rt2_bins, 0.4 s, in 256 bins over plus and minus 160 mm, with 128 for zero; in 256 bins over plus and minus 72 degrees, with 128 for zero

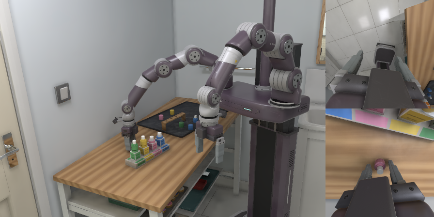R 494 -429 28, 1 0 -100, 81 59 0, 50. L 483 172 212, 0 0 -100, 0 -100 0, 94. Base. Camera 1182 909 742, -53 -78 -32, -82 58 -5

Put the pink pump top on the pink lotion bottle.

0 128 128 123 128 128 128 119 128 128 128 128 128 128 0 128 128 128
